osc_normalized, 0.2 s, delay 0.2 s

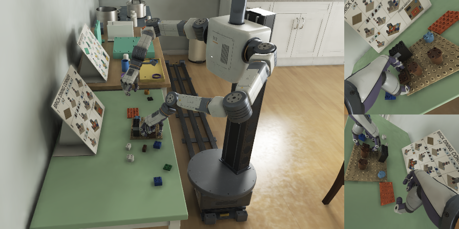R 505 -250 113, 0 0 -100, 88 48 0, 26, tips 16 18 107, 16 75 107, 6 43 74, -10 40 66, -21 39 59. L 531 13 27, 0 -1 -100, -87 50 -1, 53, tips 15 -13 124, 23 -81 125, 6 -81 125, -10 -41 63, -21 -39 58. Base. Camera 1144 1085 918, -47 -70 -53, -84 55 3

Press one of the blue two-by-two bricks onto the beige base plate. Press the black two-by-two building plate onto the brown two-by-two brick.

[-0.020, -0.009, 0.019, 0.000, 0.000, 0.000, 0.45, 0.000, 0.000, 0.000, 0.000, 0.000, 0.000, 0.000, 0.000, 0.000, 0.000, 0.000, 0.000, 0.000, 0.000, 0.000, 0.010, 0.022, 0.035, 0.000, 0.000, 0.000, -0.11, 0.000, 0.000, 0.000, 0.000, 0.000, 0.000, 0.000, 0.000, 0.000, 0.000, 0.006, 0.003, 0.000, 0.000, 0.000, 0.000, 0.000, 0.000]
